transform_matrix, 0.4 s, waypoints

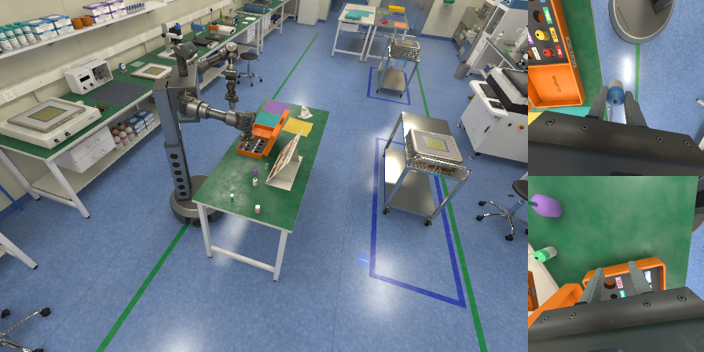R 471 -203 120, 0 0 -100, -88 48 0, 43. L 380 200 242, 0 0 -100, -70 71 0, 29. Base. Camera 287 -1807 1377, 15 71 -69, 99 -15 5
right matrix: -0.476 -0.879 0.003 0.471 -0.879 0.476 0.000 -0.203 -0.001 -0.003 -1.000 0.120; gripper: 0.043
left matrix: -0.710 -0.705 0.001 0.380 -0.705 0.710 -0.002 0.200 0.001 -0.002 -1.000 0.242; gripper: 0.029
base: 0.000 0.000 0.000

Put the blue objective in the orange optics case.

right matrix: -0.476 -0.879 -0.001 0.511 -0.879 0.476 -0.003 -0.279 0.003 -0.001 -1.000 0.119
left matrix: -0.710 -0.705 0.001 0.380 -0.705 0.710 -0.002 0.200 0.000 -0.002 -1.000 0.243; gripper: 0.026
